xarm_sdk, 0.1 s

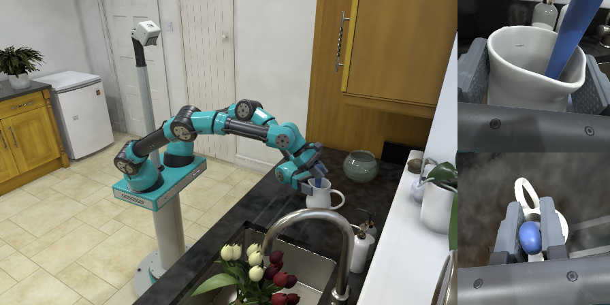R 900 -142 1115, 73 0 -69, -22 -95 -23, 15. L 888 -95 1023, 86 -49 14, -50 -87 0, 79. Camera 1121 -1214 1748, -44 78 -46, 88 48 -3
right.set_servo_cartesian([900.4, -142.4, 1115.4, -161.6, -43.5, -25.9])
right.set_gripper_position(138)
left.set_servo_cartesian([887.6, -95.3, 1023.1, 0.9, -81.7, 149.3])
left.set_gripper_position(712)

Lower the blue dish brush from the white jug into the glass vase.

right.set_servo_cartesian([901.1, -145.2, 1128.9, -161.6, -43.5, -25.9])
right.set_gripper_position(0)
left.set_servo_cartesian([887.5, -95.2, 1023.1, 0.6, -81.7, 149.6])
left.set_gripper_position(625)
